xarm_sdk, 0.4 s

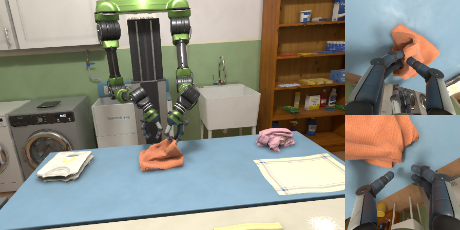R 454 -23 941, 0 0 -100, -56 -83 0, 36, tips 0 -27 146, 12 26 147, -12 26 146. L 615 71 972, -1 -15 -99, 45 -88 13, 2, tips 0 15 144, 12 -3 147, -12 -5 145. Base. Camera 1710 -66 1458, -94 12 -31, 14 99 -6
right.set_servo_cartesian([453.7, -23.5, 941.3, 179.9, -0.3, -34.2])
right.set_gripper_position(242)
right.move_thumb(0.0, -27.0, 145.6)
right.move_index(11.5, 26.0, 146.5)
right.move_middle(-11.5, 26.1, 146.4)
left.set_servo_cartesian([615.0, 70.9, 972.2, 172.7, 4.4, 26.3])
left.set_gripper_position(14)
left.move_thumb(0.0, 15.4, 144.3)
left.move_index(11.5, -3.2, 147.4)
left.move_middle(-11.5, -4.5, 145.4)
base.move(0.0, 0.0, 0.0)

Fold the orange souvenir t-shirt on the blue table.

right.set_servo_cartesian([452.4, -31.4, 950.3, 180.7, 0.1, -33.4])
right.set_gripper_position(240)
right.move_thumb(0.0, -26.8, 145.7)
right.move_index(11.5, 26.0, 146.7)
right.move_middle(-11.5, 26.2, 146.6)
left.set_servo_cartesian([621.5, 68.9, 984.7, 172.6, 3.6, 26.3])
left.set_gripper_position(0)
left.move_thumb(0.0, -9.9, 131.0)
left.move_index(11.5, 20.4, 133.8)
left.move_middle(-11.5, 13.4, 135.7)
